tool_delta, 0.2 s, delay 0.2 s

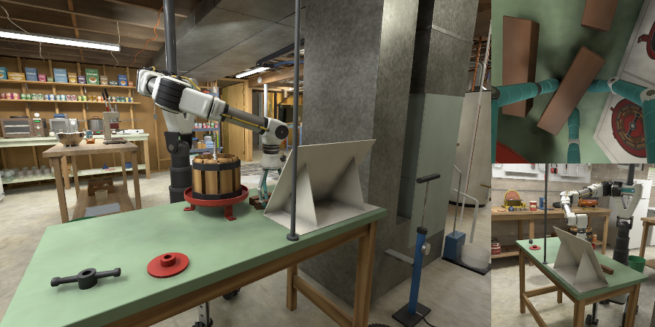R 90 323 906, -2 100 6, 28 6 -96, 38, tips 0 -26 199, 20 13 199, -21 13 199. Base. Camera 342, 0 18 98, 100 1 0

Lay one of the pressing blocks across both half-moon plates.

R501500494500500500474t500517496i485489495m516489495 B500500500
